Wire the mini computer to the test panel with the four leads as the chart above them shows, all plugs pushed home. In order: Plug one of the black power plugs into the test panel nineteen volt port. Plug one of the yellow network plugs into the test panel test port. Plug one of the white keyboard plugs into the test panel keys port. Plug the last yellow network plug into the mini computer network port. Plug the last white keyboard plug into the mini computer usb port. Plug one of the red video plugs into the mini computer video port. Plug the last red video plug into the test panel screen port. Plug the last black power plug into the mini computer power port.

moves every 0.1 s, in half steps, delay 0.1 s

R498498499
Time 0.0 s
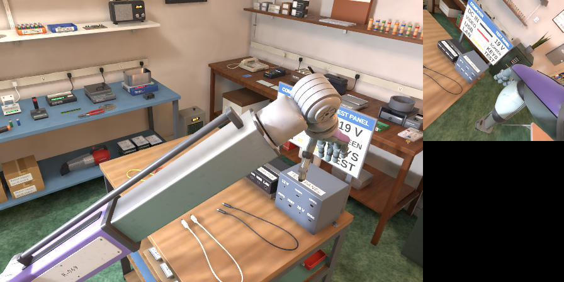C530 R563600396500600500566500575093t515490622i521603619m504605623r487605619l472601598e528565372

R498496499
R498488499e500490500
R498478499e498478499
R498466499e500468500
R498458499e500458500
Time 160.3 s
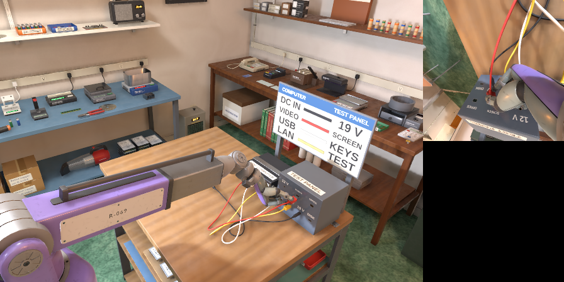C530 R573678455597501476500600503000t517540623i516561622m507533570r492528564l483531556e507644452

hold
R500496500495496502500
R499494502489492506500
R499494502485490509500
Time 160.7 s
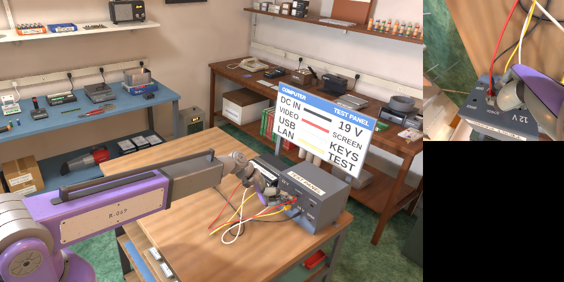C530 R573677455598502479498600499000t516540623i516561622m507533570r492528564l483531556e507644453

R499494502486492507500
R500496500491496505500t500514494
hold
hold
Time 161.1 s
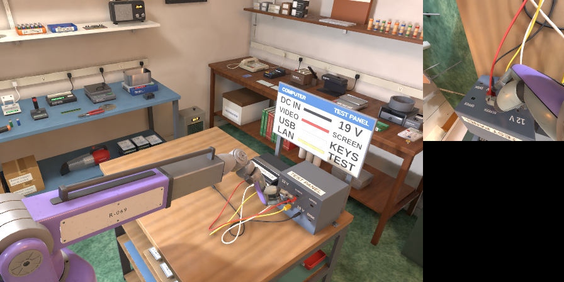C530 R573677456598505482494600493000t516540623i516561622m507533570r492528564l483531556e508643453

hold
hold
R501496498506500496500
R504496502511498494500t501516493i502487496
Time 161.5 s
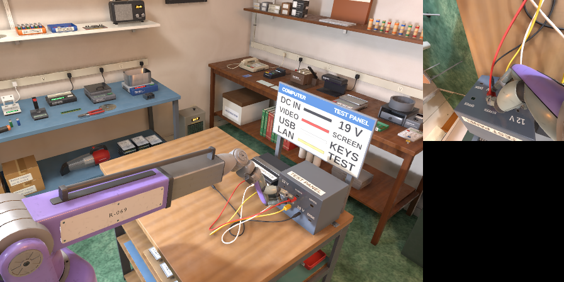C530 R573677456598504482495600494000t515540623i516560622m507533570r492528564l483531556e508643453

R506498502511498494500
R507500503508500497500t501515494i502486496
R507498503
R507498503
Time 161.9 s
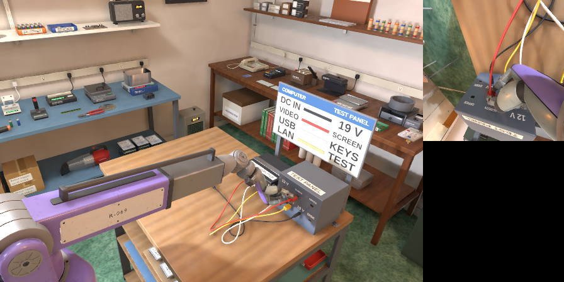C530 R574677457598502482498600499000t515541622i516561622m507533570r492528564l483531556e508643452

R507498505t501516493i503483495
R508498506t501519492i503480494
Rt501522490i504477492
Rt501525488i504474490
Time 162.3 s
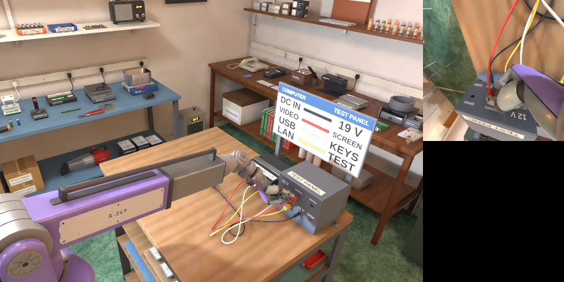C530 R575677457598502482497600499000t517541622i516560622m507533570r492528564l483531556e509643453

Rt501528485i505472489
Rt501531483i505469487
hold
R505498504t502534480i506466484
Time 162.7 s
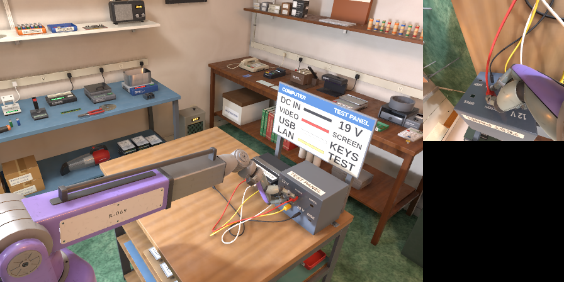C530 R575677457598502482497600499000t517540622i517560622m507533570r492528564l483531556e509643453

R508498506t502535479i506466483
R510498506501498498500
R512498507501496498500
R515498511501492498500
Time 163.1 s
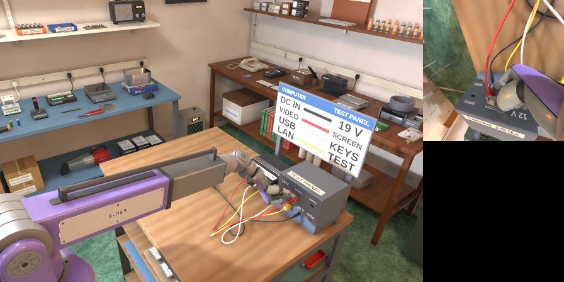C530 R576677457599502483498600499000t517541622i516560622m507533570r492528564l483531556e510643453

R519498512500490500500
R520498515500490500500t504535478
R519498517500492500500
R515498515501494498500
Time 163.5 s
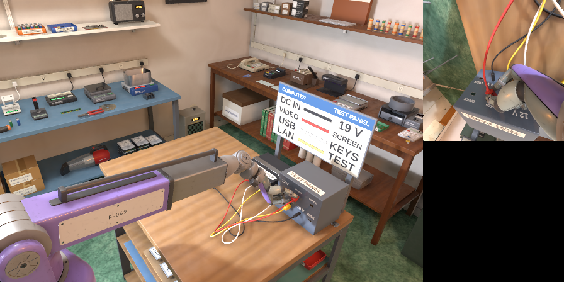C530 R578676457599502487498600499000t518542622i516560622m507533570r492528564l483531556e510643451

hold
hold
hold
hold
R501498509t501531481i506467485
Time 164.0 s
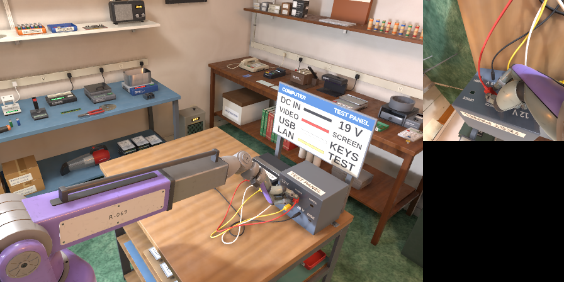C530 R578676458599502489498600499000t520543621i516561622m507533570r492528564l483531556e511643451

R496498505502500501500t500529482i505468486
R490498502502502501500t500528483i505469487
R487496499500504500500t500528484i505470487
R484498496501504498500t500527485i504470488
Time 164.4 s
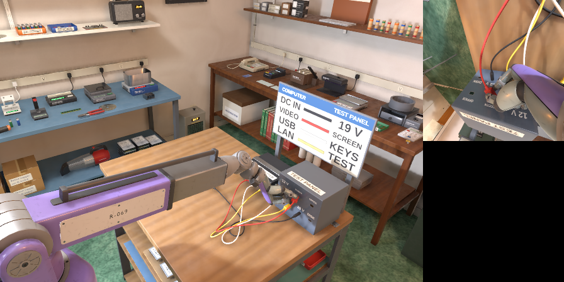C530 R577676458599502488498600499000t519543621i516562622m507533570r492528564l483531556e510643451

R484498491501506498500t500524487i504473490
R483500489t499516493i502482495l501500500
R485500489500504500500t499512495i502486496
R485500489500504500500
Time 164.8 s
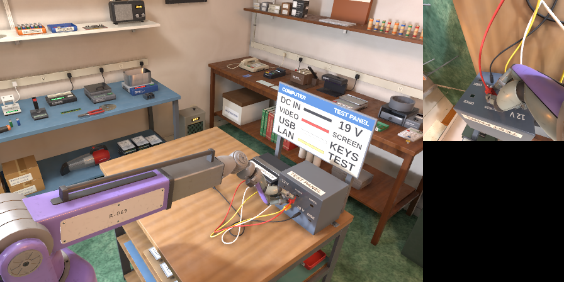C530 R574677456599502485498600500000t518541622i516562622m507533570r492528564l483531556e507643451

R489498491500504500500i502487497
R492498492t500514494
R497498497500502500500
hold
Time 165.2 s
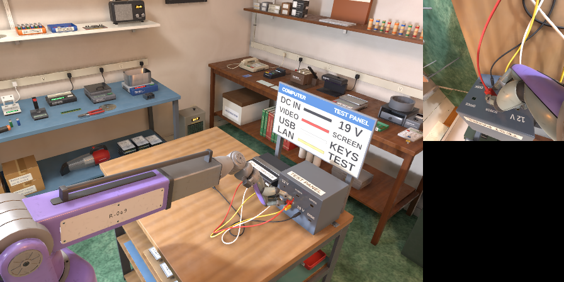C530 R572677455599502483498600499000t518541622i516562622m507533570r492528564l483531556e506643450

hold
hold
R493498495
R489498491
R481500483503500503500
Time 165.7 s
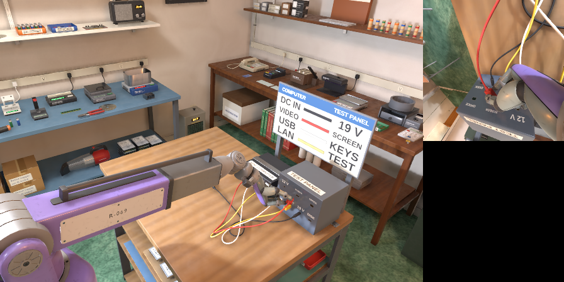C530 R571677454598502483498600499000t518541622i516562622m507533570r492528564l483531556e505643450

R476500479507502505500
R476502475513506510500
R482504475520510515500
R491508475530516521500
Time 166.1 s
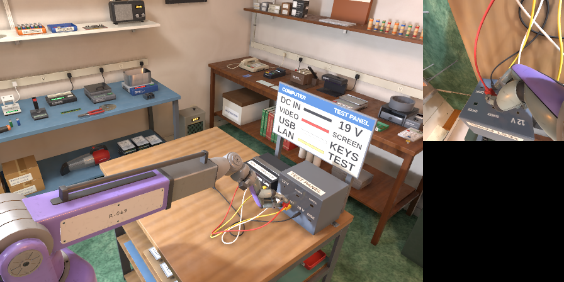C530 R567678450598507481494600506000t518541622i516562622m507533570r492528564l483531556e503641445

R497510477538518529500t501516493l500500501
R501512477543520531500
R504512476545520532500t501519491i502484495
R506514474545522534500t501521489i503481494
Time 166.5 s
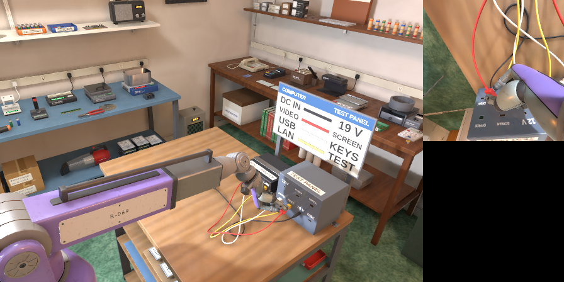C530 R566681446591531474478592532000t519541622i516562622m507533570r492528564l483530556e510635437

R506514474545520534500t502524488i504478493
R508514475545520534500t502525487i505474491
R506514474545520532500t502527485i505471489
R507514473545522532500t502526485
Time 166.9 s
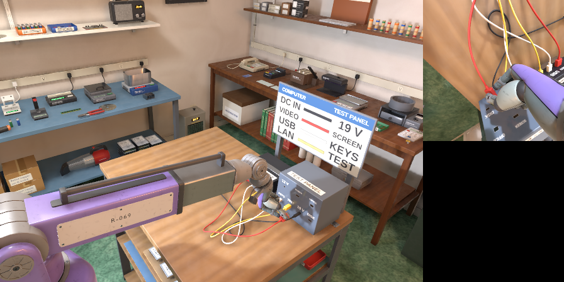C530 R567685441577559475466571561000t520543621i516563622m507533570r492528564l483530556e520632425

R507514473545520534500
R507516473545520534500
R507518473545520532500
R506518470545522532500
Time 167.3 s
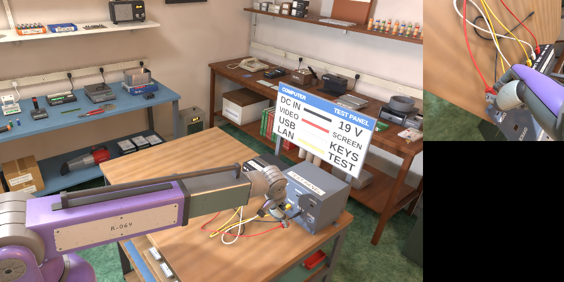C530 R568689437559580486464541584000t520543621i516562622m507533570r492528564l483530556e529634410

R506518470543520531500
R506524474538518529500
R504530480531514524500
R504534486522510516500t500523488i505474491
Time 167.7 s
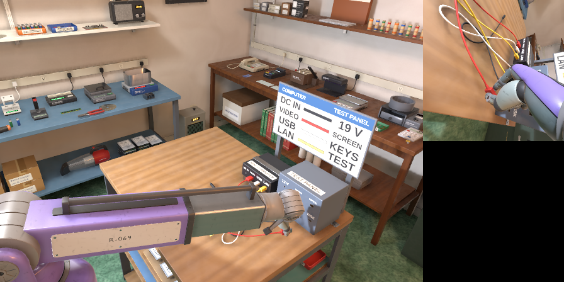C530 R568694432540591504471509595000t520543621i516562622m507533570r492528564l483530556e536641397

R500538489513506510500t499515493i503483495
R500534496507504505500t498511495i502486497
R499526497
R498516499t498512495
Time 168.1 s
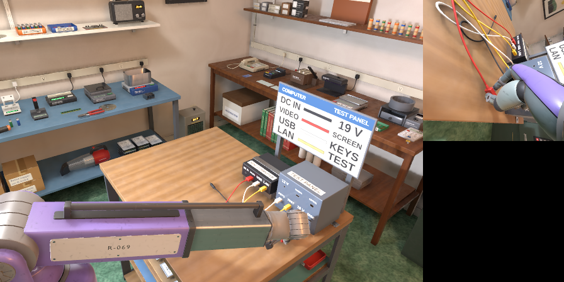C530 R568701431535593510475499597000t520542622i516563622m507533570r492528564l483530556e538648393

R498508499i502487497
hold
Rt500517492i502485496
Rt501520491i503482495
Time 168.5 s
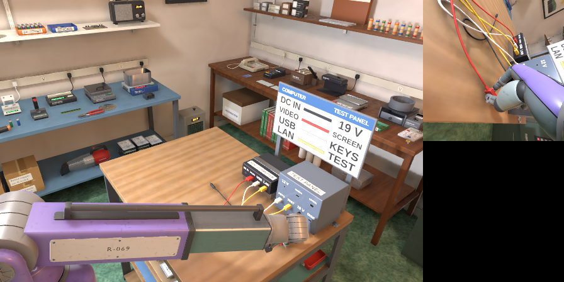C530 R568702431535593510475499597000t519541622i516562622m507533570r492528564l483530556e538649393

Rt501522489i503479493
Rt501525487i504476492
R500498500t502526486i505475491
hold
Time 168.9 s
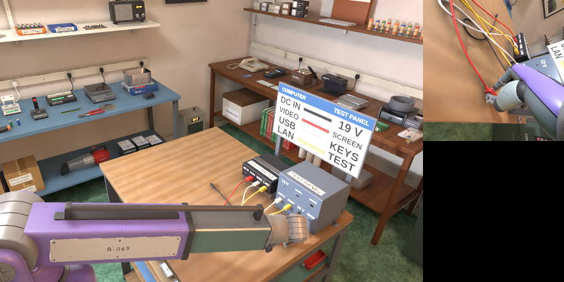C530 R568702431535593510475499597000t519542622i517562622m507533570r492528564l483530556e538649393

hold
hold
Rt501523488i504477492
R498500499t501511496i502490498r500500499
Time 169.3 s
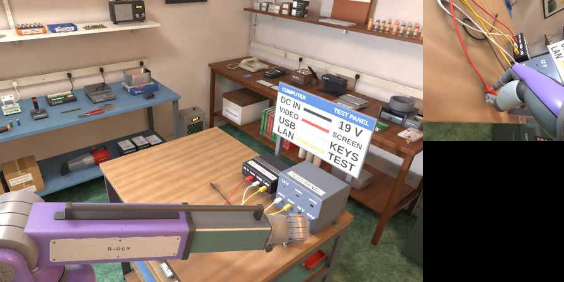C530 R568702431535593510475499597000t519542622i516562622m507533570r492528564l483530556e538649393

Rt500499500i500501500r500500501
Rr499500500
Rt500499500r500500499
Rt500499500i499500500r500500499
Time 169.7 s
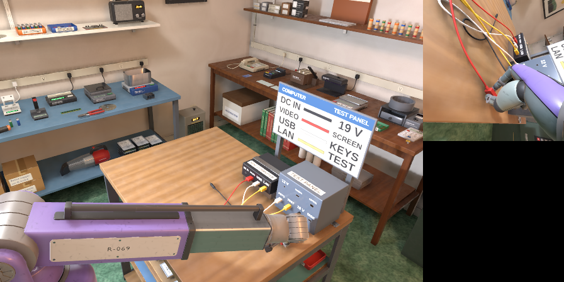C530 R568702431535593510475499597000t519541622i515564622m507533570r492528564l483530556e538649393

Rt500498500i499501500
Rt500495500i499504500
Rt500494500i499504500
Rt501494500
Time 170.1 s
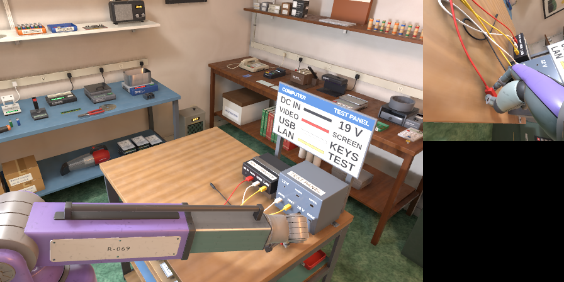C530 R568702431535593510475499597000t518538621i515567623m507533570r492528564l483531556e538649393

Rt501495500i500499500
hold
Ri500497500
Rt501499501i500497500
hold
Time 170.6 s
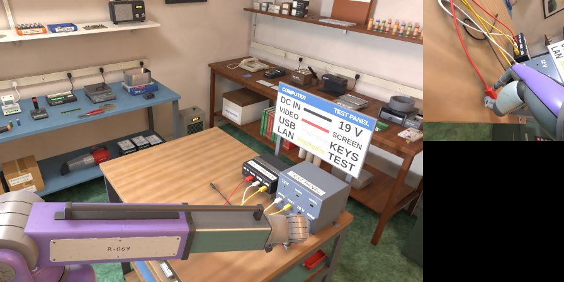C530 R568702431535593510475499597000t519534621i515566623m507532569r492528564l483531556e538649393

Rt501500501
hold
Rt501500501
Rt501501501
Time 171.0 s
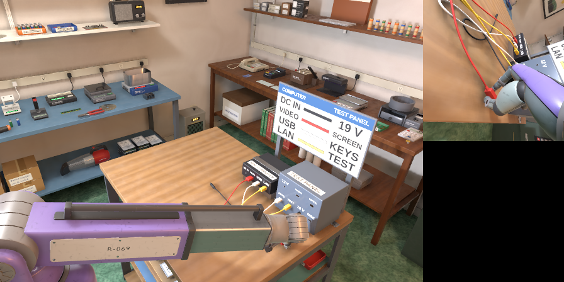C530 R568702431535593510475499597000t519535622i515564622m507532569r492528564l483531556e538649393

R498500499502500496500
R496502500502504490500t501501500
R493502501503506482500
R490502502504510474500
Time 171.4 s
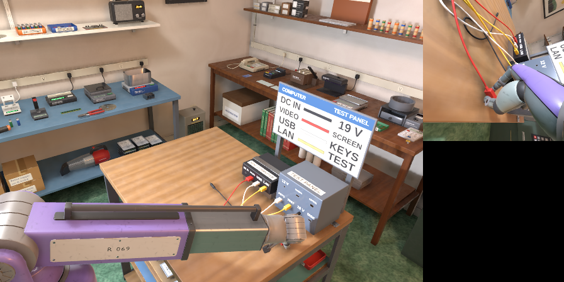C530 R568702431541591510477500597000t519535622i515564622m507532569r492528564l483531556e534649393

R488504504507512468500
R486506503506512466500t502502499
R485508500505512467500
R487508499504510474500
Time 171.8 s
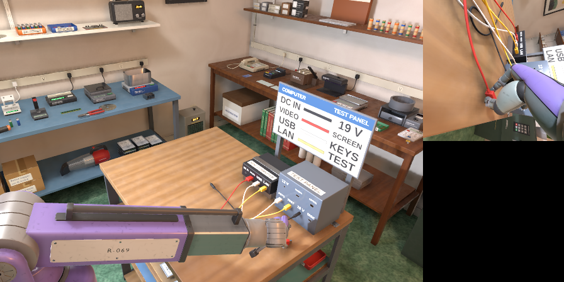C530 R566703431560580509484500599000t517536622i515564622m507532569r492528564l483531556e521653393

R491506501503508482500
R496504500t505501500
Rt506501500
Rt507501499
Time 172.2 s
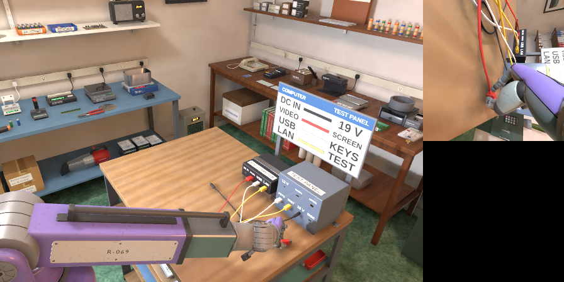C530 R566703431566574508488500599000t516536621i515564622m507532569r492528564l483531556e516655393

Rt508501499
hold
Rt502500501i500499500m499504517r499503514l500501513
R500500500t500502501i501495499l499502514
R500498500t499502501
Rt499503500l500502505
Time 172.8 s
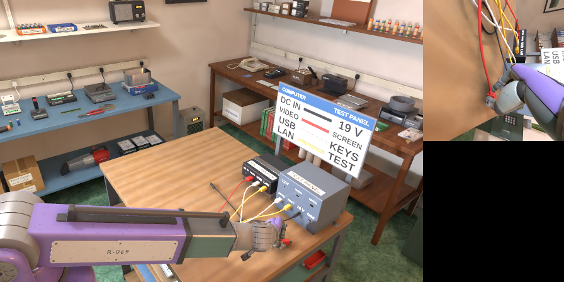C530 R566703431566574508488500599000t516537622i516561622m506536585r491531578l482532569e516655393

Rt500502499i500503501
Rt501508496i500496499m500499498r500499497l501500499
Rt501508496i500494499m500498496r500499496l501499496
Rt501504498i501494499m500498496l502499496
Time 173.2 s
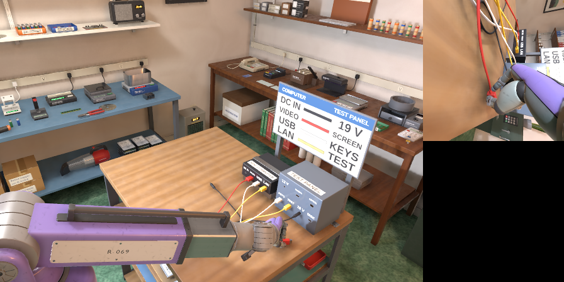C530 R566703431566575508488500599000t516539621i516562622m506536585r491531577l482532568e516655393

Ri501495499m500498496r500499496l502499496
Rt500506499i501493498m500498496r500499496l501499496
Rt500508499m500499496r500499496l501499496
Rm501499496r500499496l501499496
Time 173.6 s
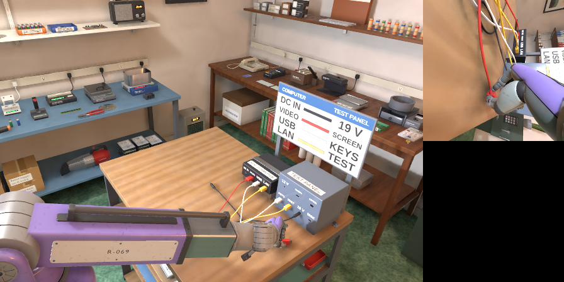C530 R566703431566575508488500599000t515539622i516561622m506534580r491530573l483531563e516655393

Ri501494499m501499496r500499496l501500497
Rm500499496r500499496
Rt501507497m500499496r500499496l500501498
Rt501508497i501491498m500499496r500500496
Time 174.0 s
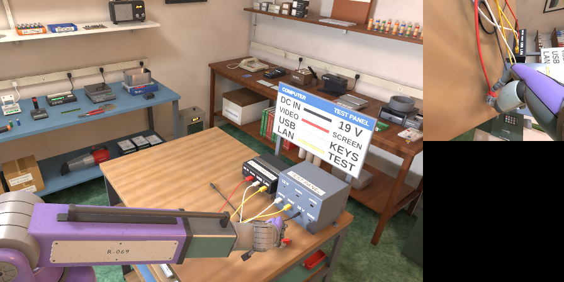C530 R566703431566575508488500599000t515539622i516561622m507533576r492528568l484531559e516655393

Rt501509497m500499496
hold
R500496500m500500497r500500497
R500490500
R498482499
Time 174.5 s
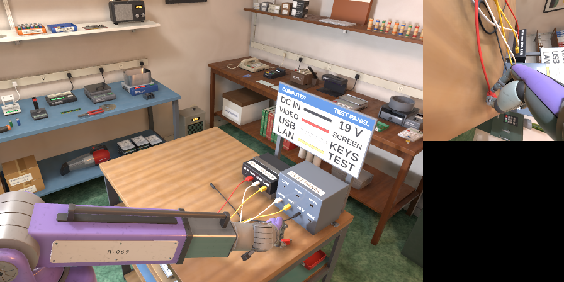C530 R566703431566575508488500599000t515539622i516560622m507532572r492529567l483531558e516655393

R497466501495498496500
R495450502490496494500
R491436505478494491500
R488426508468492489500
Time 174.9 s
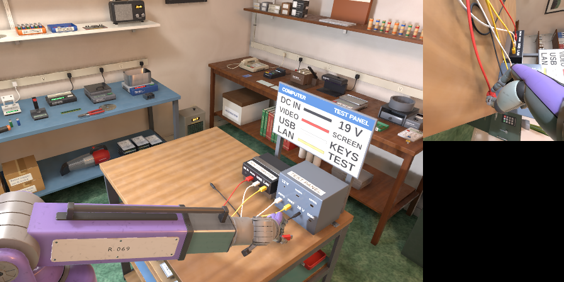C530 R565697431568573506487504599000t515539622i516560622m507533571r492529566l483531558e515650393

R488426512459488485500
R488436514452488480500t502511496r500501497
R490448518448488479500t502513495i501491498l501500500
R490458520448486479500t502515494i502489497m500500499r500500497
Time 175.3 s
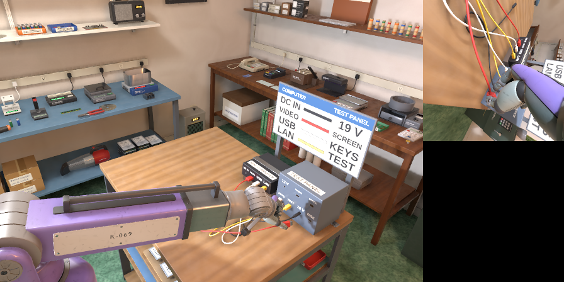C530 R564683433575566493481531593000t515539622i516560622m507533571r492529566l483531558e511635402

R493464521448486480500t502516493i502487496
R493470521446486480500t502518492i502485495
R494476524446488478500t503518492i503482495
R496484524446488478500m500500499
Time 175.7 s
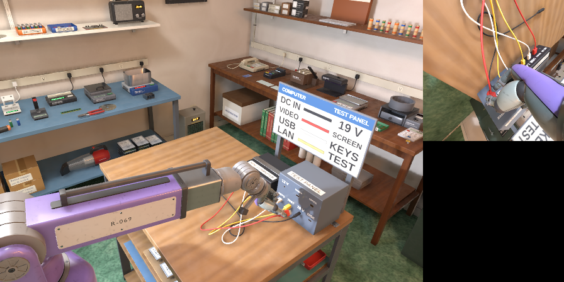C530 R563675436585549480480564574000t516540622i516561622m507533571r492529565l483531557e506628416

R500492526446486478500
R504502528448486480500t502518492i502483495
R506508528448486480500
R507512529448486480500
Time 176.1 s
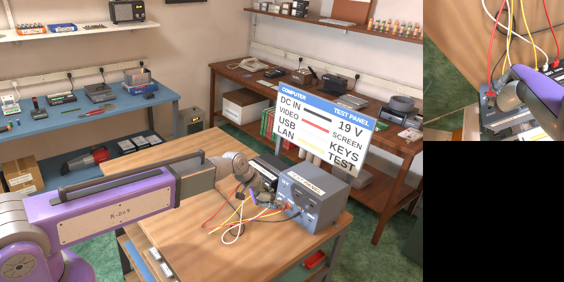C530 R563672442593525474487591540000t516540622i516560622m507533570r492529565l483531557e501632433

R513516531454488481500
R519518534461490484500
R527518535472494489500
R529516534482496492500t502514494i502489497l500499500
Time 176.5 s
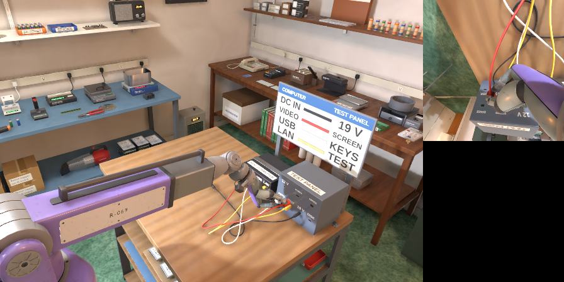C530 R566675449597506477497599511000t516540622i516560622m507533570r492529565l483531557e502641445

R530512527t501512496i501491498l500499500
R526508520t501509497i501494499l500500501
R519504512i501493498m500500501
R510502506t501510496
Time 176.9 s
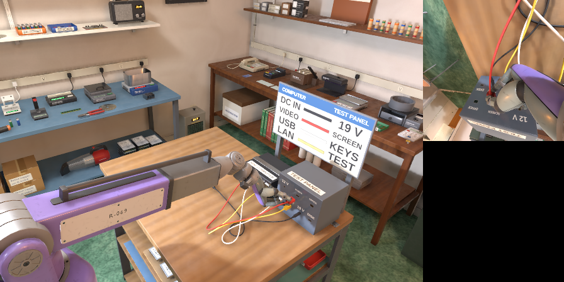C530 R572677454598502478499600505000t516539622i516560622m507533570r492529564l483530556e506644450

hold
hold
hold
R502496501497496501500i502489497m500500501l501500502
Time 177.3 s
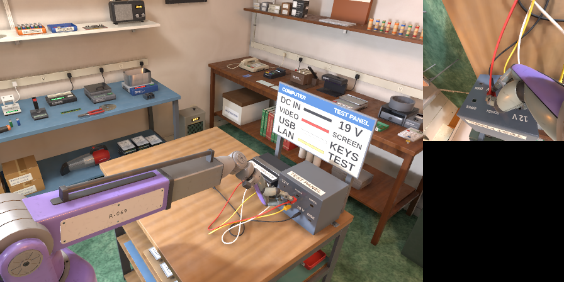C530 R573678455598502478499600505000t516540622i516562622m507533571r492529564l483531557e507644451

R502496501496494500500t501514494i502484496
R503494503496492500500m500500499l501500501
R501494503496492500500t501515494
Rl501500500
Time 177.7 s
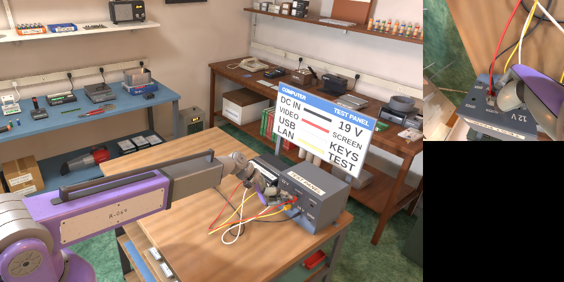C530 R573677456598502482499600502000t516540622i516560622m507533571r492529564l483531557e507644451

hold
R501498498
hold
Rt502517493
hold
R503498499
R504498500
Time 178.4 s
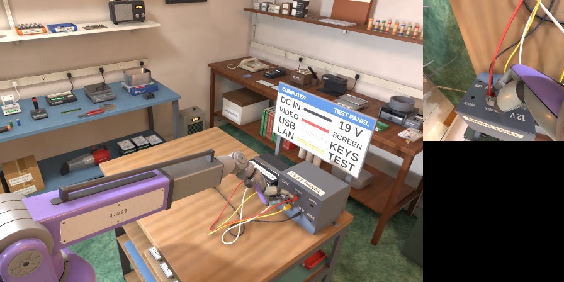C530 R574677456599502483498600501000t516539622i516560622m507533570r492529564l483530557e507643451

R507498503
R507498505
R507498505t502518492i503485496
Rt502522490i503482494
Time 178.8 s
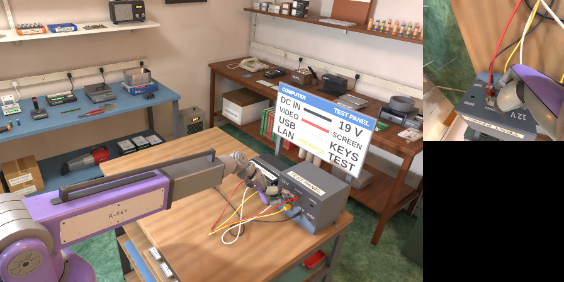C530 R575677457599502483498600501000t516539622i516560622m507533570r492529564l483530557e508644452

R506498502t502525487i504479492
Rt502527485i504475490
Rt503529484i504471488
Rt502530483i502467485
